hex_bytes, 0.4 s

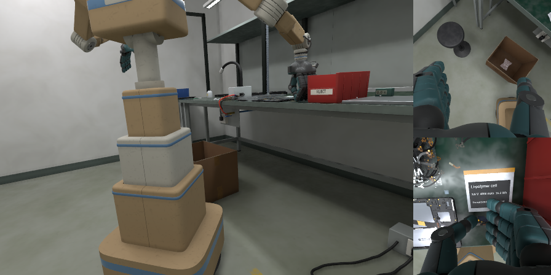R 493 69 1172, 3 100 3, 35 2 -94, 18, tips 0 -24 180, 43 20 183, 14 20 183, -14 20 183, -43 20 183. L -510 -205 1699, 13 90 42, 95 0 -30, 156, tips 0 97 180, 43 -93 183, 14 -93 183, -14 -93 183, -43 -93 183. Camera 858, -2 22 98, 100 7 0

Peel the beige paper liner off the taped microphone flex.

7E08017F17FC8158ACE0380080080080080080080080E801800800800800800800803804801800800800000800800800800800800800800800800800800800800800
